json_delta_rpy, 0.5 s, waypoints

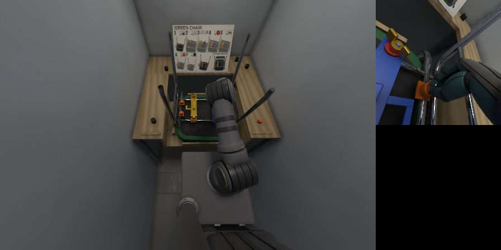R 586 -124 112, -7 -6 -100, 89 -46 -3, 0, tips 13 33 103, 20 45 105, 5 45 104. Base. Head 0 62. Camera 3 158 834, 47 0 -88, 0 -100 0

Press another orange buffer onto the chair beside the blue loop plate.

{"arm": {"position": {"x": -3.8, "y": 2.1, "z": -18.3}, "rotation": {"roll": 0.1, "pitch": 0.0, "yaw": 0.0}, "grip": 0.05, "thumb": {"thumb_x": 0.0, "thumb_y": -1.3, "thumb_z": 1.0}, "index": {"index_x": 0.8, "index_y": 3.4, "index_z": 0.6}, "middle": {"middle_x": 0.5, "middle_y": 1.6, "middle_z": 0.3}}, "base": {"forward": -1.0, "left": -0.1, "turn_left": 0.0}}
